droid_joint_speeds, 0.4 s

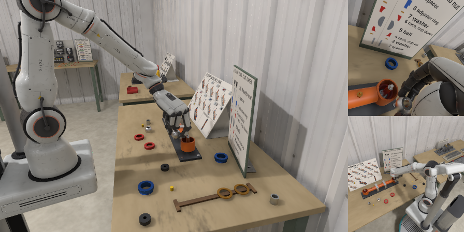R joints -15 5 127 -64 56 89, 537 8 123, -2 0 -100, 57 -82 -2, 32, tips 21 38 177, 34 91 178, 8 92 178, -14 60 80, -31 59 73. Torso joints 529. Base. Camera 201 -772 549, 36 85 -38, 92 -40 -3

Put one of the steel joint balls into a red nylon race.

[0.21, 0.11, -0.18, 0.12, -0.49, -0.50, 0.87, 0.000, 0.000, 0.000, 0.000, 0.000, 0.000, 0.000, 0.000, 0.000, 0.000, 0.000, 0.000, 0.000, 0.000, 0.000, 0.000, 0.000, 0.000, 0.000]
